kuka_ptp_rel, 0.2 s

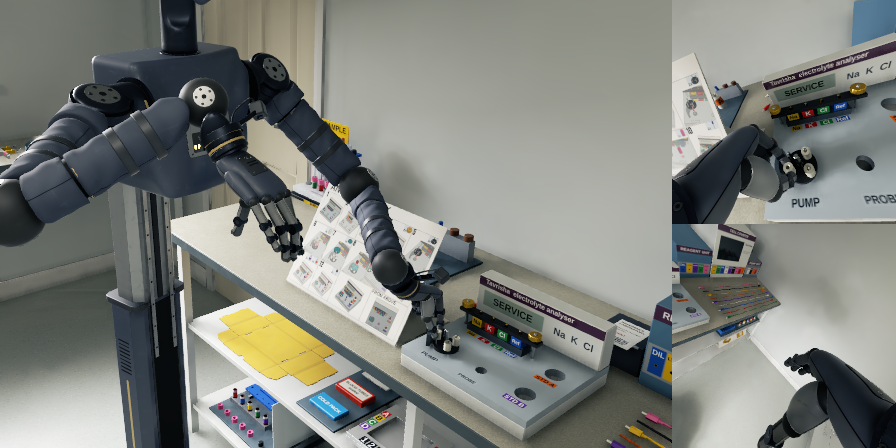R joints 68 61 -46 126 64 -96 53, 487 -256 459, 0 0 -100, 100 0 0, 96, tips 15 -12 123, 21 106 124, 4 106 125, -13 107 122, -28 104 102. L joints 41 21 -66 74 10 -103 145, 562 224 93, 28 5 -96, 7 -100 -3, 2, tips 17 -36 124, 16 -61 126, 7 -45 62, -10 -43 56, -22 -42 51. Torso joints 918. Base. Camera 1116 -1002 894, -52 76 -39, 82 57 3

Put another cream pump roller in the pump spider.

R: PTP_REL {A1 0.03, A2 -0.03, A3 -0.01, A4 0.05, A5 -0.01, A6 -0.06, A7 0.05}
L: PTP_REL {A1 -0.22, A2 -0.36, A3 -0.07, A4 -0.97, A5 -0.26, A6 0.77, A7 0.11}
L: GRIP(0.4)
